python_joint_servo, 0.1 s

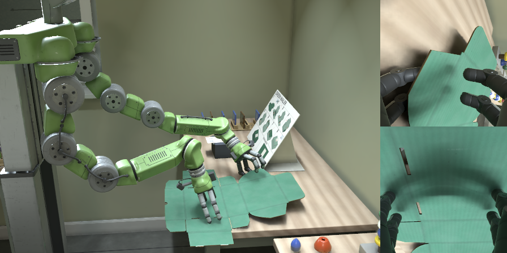R joints -18 -11 44 71 27 -103 -40, 534 -75 801, 32 0 -95, 1 100 0, 126, tips 18 -76 146, 18 75 146, -18 74 147, -18 -74 147. L joints 7 34 16 30 66 -65 111, 753 127 825, 54 -55 -64, 26 -61 75, 46, tips 18 31 131, 18 -31 131, -18 -32 131, -18 31 131. Torso joints 706. Base. Camera 373 -1387 1599, 6 94 -34, 100 -7 -2
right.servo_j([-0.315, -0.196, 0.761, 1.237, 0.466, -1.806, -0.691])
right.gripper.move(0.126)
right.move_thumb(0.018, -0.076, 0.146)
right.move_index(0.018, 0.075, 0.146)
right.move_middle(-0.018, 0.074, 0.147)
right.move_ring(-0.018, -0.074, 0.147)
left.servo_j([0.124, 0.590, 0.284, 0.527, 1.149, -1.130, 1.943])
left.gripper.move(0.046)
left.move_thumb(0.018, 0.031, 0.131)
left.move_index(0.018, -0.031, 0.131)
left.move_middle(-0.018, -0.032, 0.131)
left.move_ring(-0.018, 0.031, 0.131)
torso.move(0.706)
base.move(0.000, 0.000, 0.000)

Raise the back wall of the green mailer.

right.servo_j([-0.335, -0.267, 0.720, 1.322, 0.359, -1.648, -0.733])
right.gripper.move(0.120)
right.move_thumb(0.019, -0.072, 0.147)
right.move_index(0.018, 0.074, 0.147)
left.servo_j([0.165, 0.446, 0.343, 0.692, 1.322, -1.226, 1.679])
left.move_index(0.018, -0.030, 0.131)
left.move_middle(-0.018, -0.030, 0.130)
left.move_ring(-0.018, 0.031, 0.130)
